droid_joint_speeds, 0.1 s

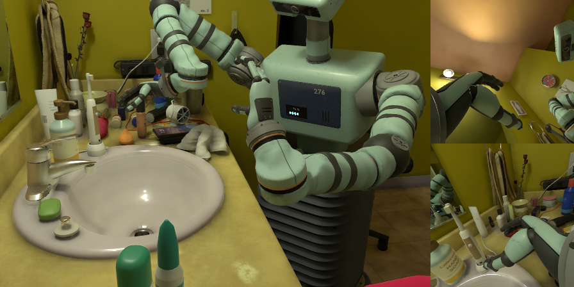R joints 152 75 -137 132 -161 133 -18, 502 -370 139, 76 -39 -53, -46 -89 -1, 66, tips 13 0 104, 17 79 106, 3 79 105. L joints 88 29 -36 44 -27 108 61, 590 43 262, -45 -89 7, 6 -10 -99, 75, tips 12 5 105, 18 -83 105, 3 -83 105. Torso joints 131. Camera 1210 428 428, -76 -54 -36, -58 81 0

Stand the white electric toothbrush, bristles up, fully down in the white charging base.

done
